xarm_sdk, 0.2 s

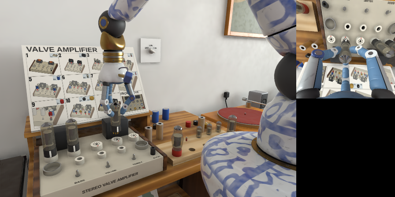R 447 270 970, 0 0 -100, 44 90 0, 24, tips 0 -21 146, 17 10 146, -17 10 146. Base. Camera -84 456 1151, 84 -48 -25, -49 -87 1
arm.set_servo_cartesian([447.2, 269.5, 969.7, 180.0, 0.2, 154.1])
arm.set_gripper_position(143)
arm.move_thumb(0.0, -20.5, 145.6)
arm.move_index(17.3, 9.8, 145.8)
arm.move_middle(-16.6, 9.8, 145.9)
base.move(0.0, 0.0, 0.0)

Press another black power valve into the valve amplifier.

arm.set_servo_cartesian([446.9, 269.2, 965.0, 179.8, 0.3, 153.9])
arm.set_gripper_position(53)
arm.move_thumb(0.0, -4.5, 137.6)
arm.move_index(-3.7, -3.2, 133.8)
arm.move_middle(3.4, -3.2, 133.9)
base.move(0.1, 0.1, 0.0)
